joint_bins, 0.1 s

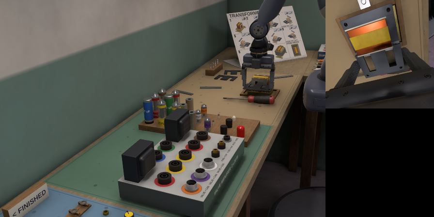R joints -6 33 120 0 26 96, 358 32 856, 1 0 -100, -100 0 -1, 95. Torso joints 516. Base. Camera 28 1426 1329, 45 -81 -37, -89 -46 -7

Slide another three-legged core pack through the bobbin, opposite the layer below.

130 128 128 128 128 126 199 128 128 128 128
